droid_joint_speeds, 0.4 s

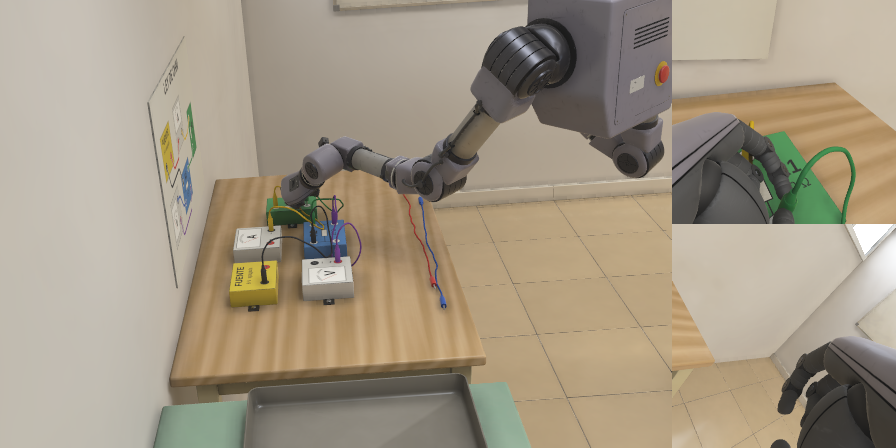R joints 0 14 131 0 -83 14, 468 -341 208, 21 -9 -97, 96 -15 22, 10, tips 16 28 109, 22 64 110, 5 43 74, -11 40 66, -27 37 60. L joints 32 -4 59 8 -43 52, 714 176 68, 32 -63 -71, -80 -58 15, 0, tips 14 -35 108, 22 -55 110, 5 -45 62, -12 -43 55, -28 -40 50. Torso joints 599. Base. Camera -828 1458 918, 68 -60 -42, -69 -73 -6

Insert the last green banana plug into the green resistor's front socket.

[0.00, 0.00, 0.00, 0.00, 0.00, 0.00, 0.89, 0.000, 0.000, 0.000, 0.000, 0.000, 0.000, 0.000, 0.000, 0.000, 0.000, 0.000, 0.000, 0.000, 0.000, 0.000, 0.00, 0.00, -0.03, 0.01, 0.03, -0.01, 1.00, 0.000, 0.000, 0.000, 0.000, 0.000, 0.000, 0.000, 0.000, 0.000, 0.000, 0.000, 0.000, 0.000, 0.000, 0.000, 0.000, 0.000, 0.000, 0.000]
